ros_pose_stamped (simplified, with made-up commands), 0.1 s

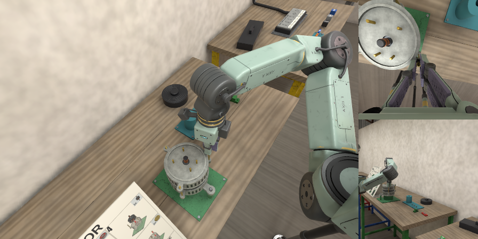R 514 122 181, 0 1 -100, 43 -90 0, 7. Base. Camera 311 326 700, 53 -31 -79, -61 -79 -10
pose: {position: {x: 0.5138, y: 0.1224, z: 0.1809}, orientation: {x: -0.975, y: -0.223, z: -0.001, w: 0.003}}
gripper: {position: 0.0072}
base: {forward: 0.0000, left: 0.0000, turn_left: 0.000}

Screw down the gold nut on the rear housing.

pose: {position: {x: 0.5146, y: 0.1229, z: 0.1810}, orientation: {x: -0.999, y: 0.040, z: -0.001, w: 0.003}}
gripper: {position: 0.0001}
base: {forward: -0.0001, left: -0.0001, turn_left: 0.000}
